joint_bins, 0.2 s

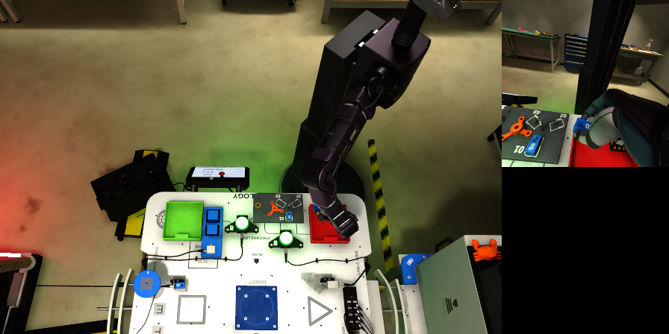R joints 54 80 -110 91 -67 75 71, 142 -400 123, -47 -22 -86, -45 89 2, 8, tips 13 25 104, 13 53 105, 6 38 53, -8 35 47, -18 35 43. Torso joints 880. Base. Camera 339 -970 1523, -31 33 -89, 72 70 0

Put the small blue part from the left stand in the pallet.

121 126 119 157 79 126 128 0 128 128 128 128 128 128 128 128 128 128 128 128 128 128 128 128 128 128 128
